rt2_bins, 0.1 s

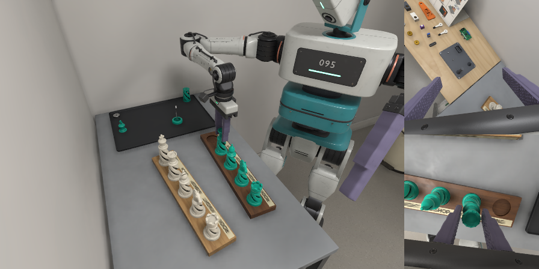R 338 -274 910, 0 0 -100, -54 -84 0, 42. L 701 186 1220, 55 -14 -82, 38 -83 40, 128. Camera 1008 80 1506, -65 -44 -62, -55 84 -1

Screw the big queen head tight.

0 128 128 128 128 128 169 171 128 128 128 128 128 128 0
